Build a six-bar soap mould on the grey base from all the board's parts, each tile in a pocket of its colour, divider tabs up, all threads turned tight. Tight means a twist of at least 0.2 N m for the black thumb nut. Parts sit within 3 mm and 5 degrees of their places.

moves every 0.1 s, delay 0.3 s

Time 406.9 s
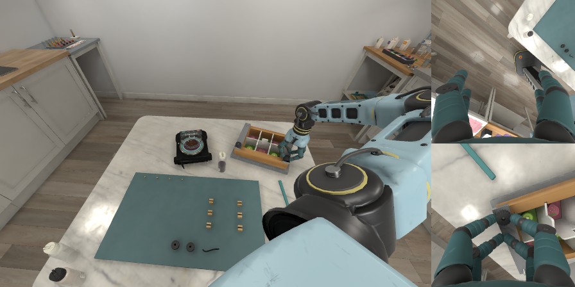C545 R577637371500600500426500567019t518483631i519518631m481507627r481495627e596542309 L378542223500600500585500553112t519566631i519434631m481434631r481566631e399522158 E457546

R499499499501498500500t500511496i500483493m500493496r500507496
R498499500501493500500t500504499i500494498m500498499r500502499
R497499501500479500500t500499500i500501500m500501500r500499500e501504499
R494499502500463500500t500497500i500503500m500503500r500497500
R492499503500448499500t500496500i500505500m500505500r500495500
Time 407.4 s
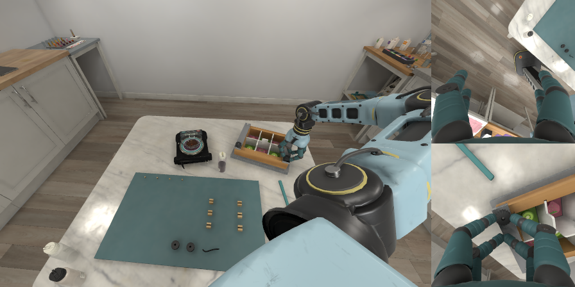C545 R577637371500600500427500568020t519483631i519518631m481507627r481495627e596541308 L378542223500600500585500553112t519566631i519434631m481434631r481566631e399522158 E457546

R491500502500437499500t500495500i500506500m500510502r500488502
R490500500500431500500t500495500i500503500m500511503r500487503
R489500498500429500500t500499500m500510503r500488503
R489499496500428500500i500499500e501503499
R490499493500428500500m500504501r500495501e502502497
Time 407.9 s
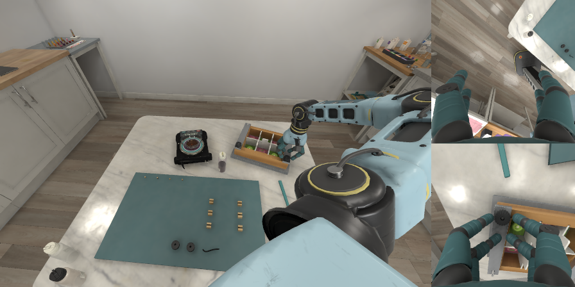C545 R575637372500600500401500512032t519477631i519524631m481514628r481487628e596543309 L378542223500600500585500553112t519566631i519434631m481434631r481566631e399522158 E457546

R491499491500428500500e503500495
R493499490500428500500e503499495
R495499489500428500500e503499495
R498499488500428500500
R500500487500428500500
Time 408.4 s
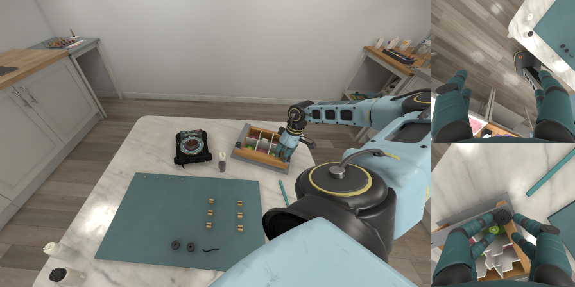C545 R570637370500600500438500421031t519476631i519524631m481522631r481477631e596543309 L378542223500600500585500553112t519566631i519434631m481434631r481566631e399522158 E457546

R502500487500427500500
R505500488500427500500
R507499489500427500500e505497490
R508499491500428500500e505498490
R510499493500428500500e504500492
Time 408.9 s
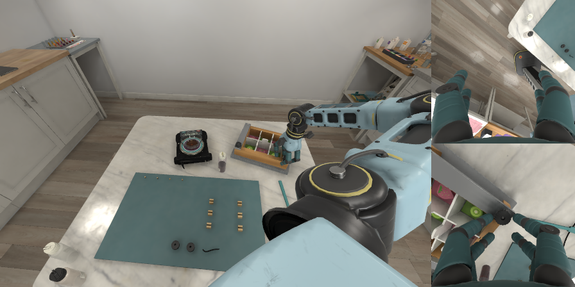C545 R570637366500600500537500407031t519476631i519523631m481523631r481477631e597542307 L378542223500600500585500553112t519566631i519434631m481434631r481566631e399522158 E457546

R511499495500428500500e503500494
R512500497500428500500e503500494
R512499499500428500500e502500496
R512499502500427500500e501501498
R511499504500427500500e500503501
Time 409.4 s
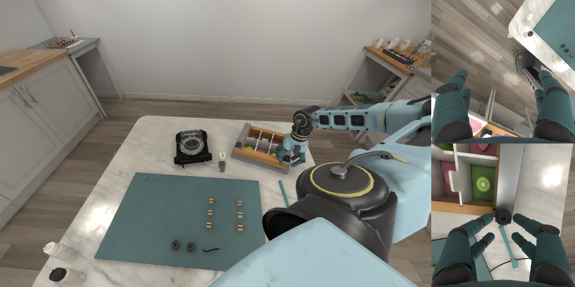C545 R573637363500600500599500484031t519476631i519523631m481523631r481477631e599541303 L378542223500600500585500553112t519566631i519434631m481434631r481566631e399522158 E457546

R509500506500427500500e500504501
R507500508500428500500
R506500508500432500500
R504499506500451500500
R502499503501472500500
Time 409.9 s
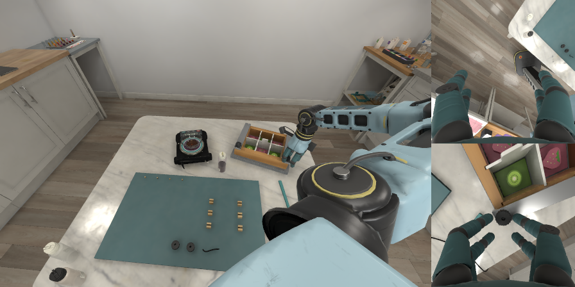C545 R578637364500600500564500577031t519476631i519523631m481523631r481477631e599542303 L378542223500600500585500553112t519566631i519434631m481434631r481566631e399522158 E457546

hold
hold
hold
hold
Rt500505500i500495500m500496500r500504500
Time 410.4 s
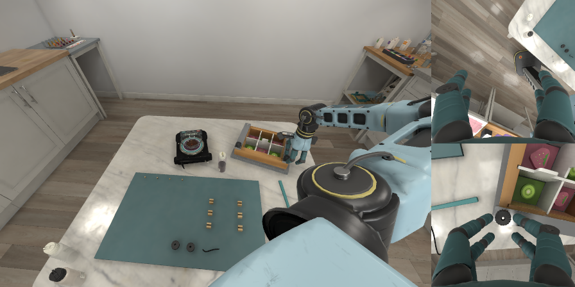C545 R579637367500600500515500599031t519476631i519523631m481523631r481477631e599543304 L378542223500600500585500553112t519566631i519434631m481434631r481566631e399522158 E457546

hold
Rt500505500m500496500
Rt500505500i500495500m500496500r500504500
Rt499500500i500501500m500496501
Rm500496501r500504501
Rm500496500r500504500
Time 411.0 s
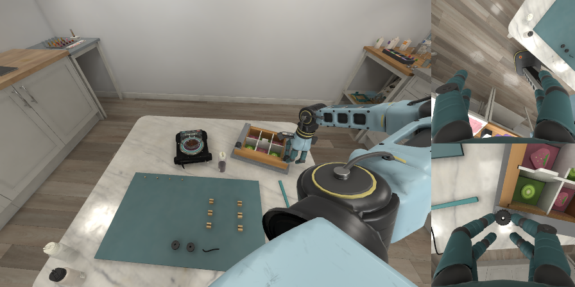C545 R579637367500600501515500599023t519481631i519520631m481519631r481480631e599543304 L378542223500600500585500553112t519566631i519434631m481434631r481566631e399522158 E457546

Ri500499500m500494500r500504501
Rm500494500r500505500
Rm500495500r500505500
Rm500494500r500506500
Rm500494500r500505500
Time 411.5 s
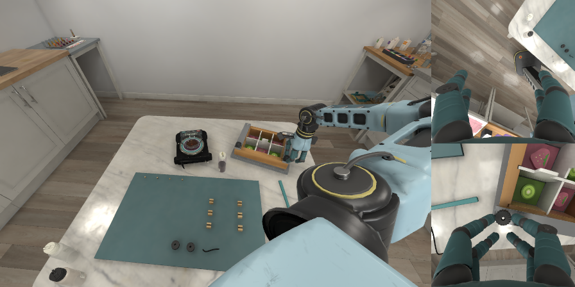C545 R579637367500600501515500599025t518480631i519521631m481513631r481486631e599543304 L378542223500600500585500553112t519566631i519434631m481434631r481566631e399522158 E457546

Rr500505500
Rt501505498i500493498m500494497r500506497
Rt501515495i500478492m500481489r500519490
Rt500523489i500467482m500470478r500530479
R500499498500508500500t500524488i500464479m500468475r500533476
R499499496500521500500t500524488i500464479m500468475
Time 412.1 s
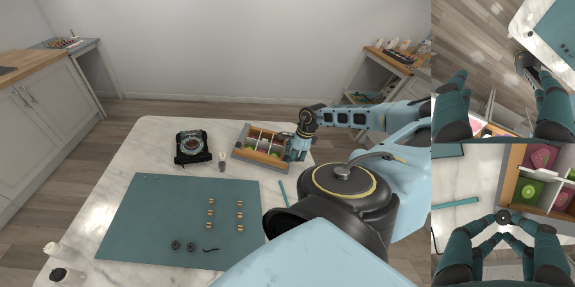C545 R579637367500600501515500599023t518481631i519520631m481506632r481492631e599543304 L378542223500600500585500553112t519566631i519434631m481434631r481566631e399522158 E457546

R498499493500538500500m500468476e501499498
R496499491500555500500e502497495
R494499491500566500500e502499496
R492499491500572500500
R490499493500574500500
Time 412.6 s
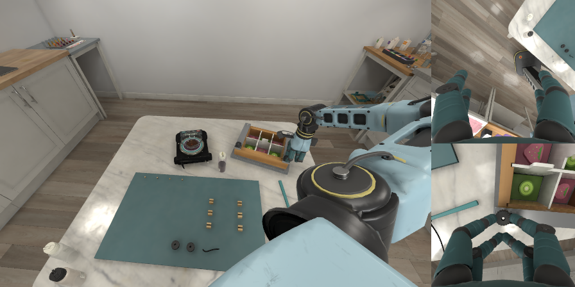C545 R579637366500600500534500594019t519483630i519518631m481504630r481494630e599542303 L378542223500600500585500553112t519566631i519434631m481434631r481566631e399522158 E457546

R489499495500575501500
R488499497500575501500e499500502
R488499500500575501500e498501504
R489499502500575500500e498503505
R490499505500575500500
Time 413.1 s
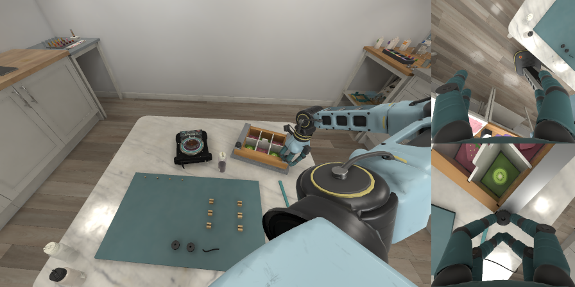C545 R575637363501600500597499523019t519483630i519518631m481504630r481494630e599541303 L378542223500600500585500553112t519566631i519434631m481434631r481566631e399522158 E457546

R491499507500576500500
R493499508501576500500
R496499509501575500500
R498499510501575500500e497504506
R500499510500575500500e497505506
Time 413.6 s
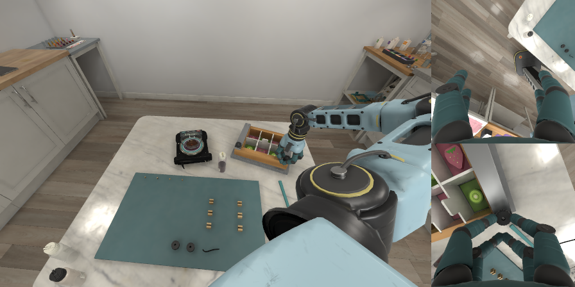C545 R571638364500600500567500425019t519483630i519518631m481504630r481494630e598542305 L378542223500600500585500553112t519566631i519434631m481434631r481566631e399522158 E457546

R503499510500575500500e497505506
R505499509500575500500e497502505
R507499507501575500500e498502504
R507499505501562500500
R504499502500540500500t500523489i501464478
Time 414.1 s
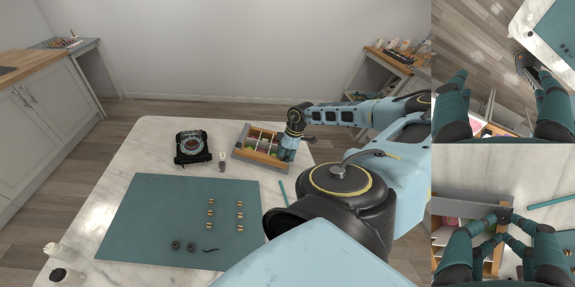C545 R570638369500600500466500406019t519483630i519518631m481504630r481494630e596543308 L378542223500600500585500553112t519566631i519434631m481434631r481566631e399522158 E457546

R502499500500519500500
hold
hold
hold
R501498499500510500500
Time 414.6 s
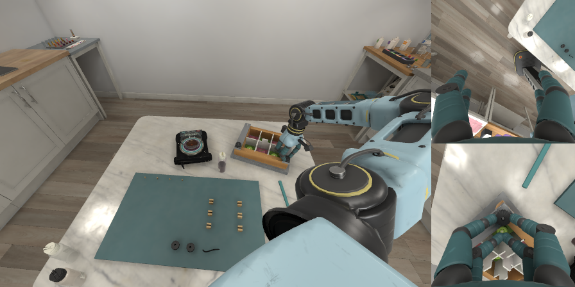C545 R572638371500600500410500456019t518483630i519518631m481504630r481494630e595544309 L378542223500600500585500553112t519566631i519434631m481434631r481566631e399522158 E457546

R503498500500521500500
R504499500500528500500
R504499500501531500500
R505499499501532500500i501464478
R505498499500532500500i501464478
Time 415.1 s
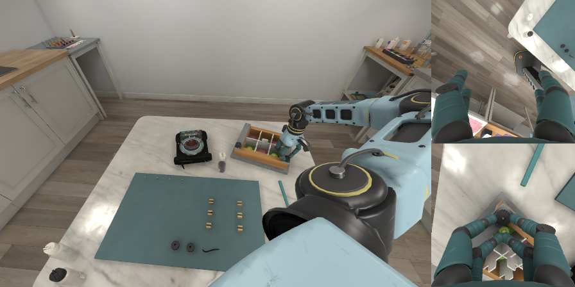C545 R573638372500600500406500465019t518483630i519518631m481504630r481494630e595544310 L378542223500600500585500553112t519566631i519434631m481434631r481566631e399522158 E457546

R505499499500533500500i501464478
R505499498500533500500i501464478e501502499
R505499498500532499500i501464478
R504498498500530499500i501464478
R503498498500522500500i501464478
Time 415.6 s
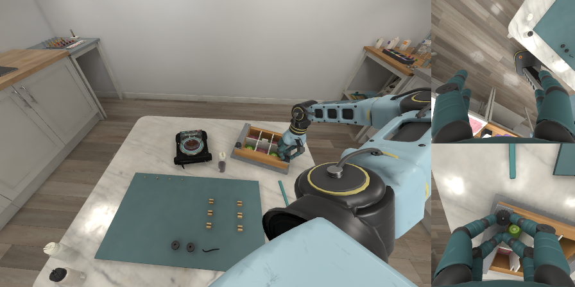C545 R575638372500600500400500509019t518483630i519518631m481504630r481494630e595543310 L378542223500600500585500553112t519566631i519434631m481434631r481566631e399522158 E457546

R502499498500513500500
R501499499
hold
hold
hold
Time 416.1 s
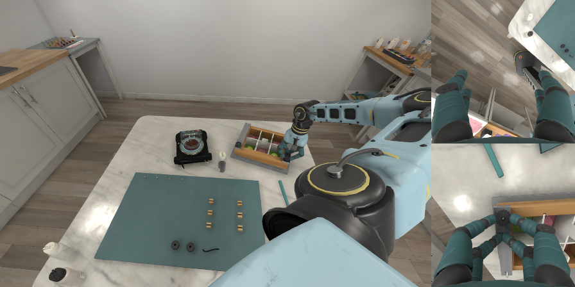C545 R576637371500600500410500544019t518483630i519518631m481504630r481494630e596543309 L378542223500600500585500553112t519566631i519434631m481434631r481566631e399522158 E457546

Rt501512496i501480492m500482490r500518490
Rt500499500i500499500m500501500r500501500
Rt500498500i500502500m500502500r500498500
Rt500496500i500504500m500504500r500496500
Rt500491500i500509500m500514500r500485500
Rt501490500i500510500m500517500r500484500
Rt501495500i500504500m500515500
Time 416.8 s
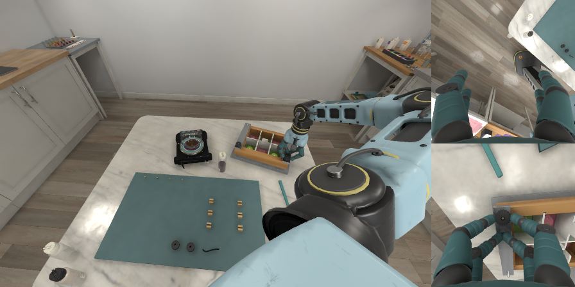C545 R576637372500600500411500545023t517480631i519519631m481506631r481493631e596543309 L378542223500600500585500553112t519566631i519434631m481434631r481566631e399522158 E457546

Rt501502500i500499500r500493500
hold
hold
hold
hold
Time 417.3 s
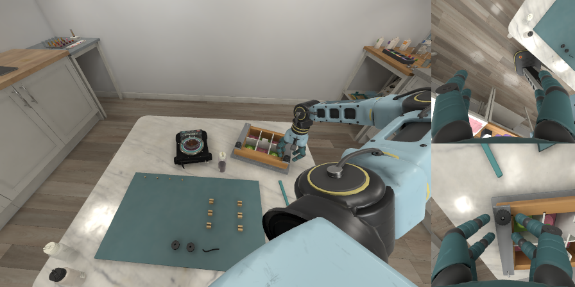C545 R576637372500600500411500546039t518472631i519527631m481523631r481477631e596543309 L378542223500600500585500553112t519566631i519434631m481434631r481566631e399522158 E457546

R498489498500499500500
R493480495500496500500
R479477488501488500500
R463481480500478500500
R450487475500471500500
R444492472500467500500e499501502
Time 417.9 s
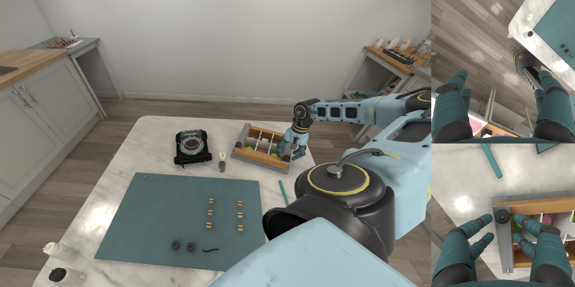C545 R576635371500600500410500544034t519475631i519525631m481525631r481476631e596542308 L378542223500600500585500553112t519566631i519434631m481434631r481566631e399522158 E457546

R442496471500466501500e497504506
R441498470499466501500e496507509
R441499470499466501500
R441499470499466501500
R441499470500466501500
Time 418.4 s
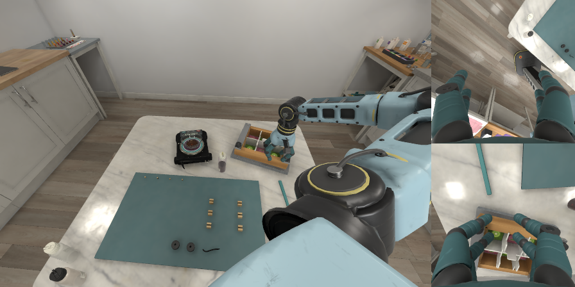C545 R557630362501600501400501507034t519475631i519525631m481525631r481476631e597540307 L378542223500600500585500553112t519566631i519434631m481434631r481566631e399522158 E457546

R441500470500465500500
R441500470500465500500
R441499470500465500500
R442499469499466501500
R443499468499466501500
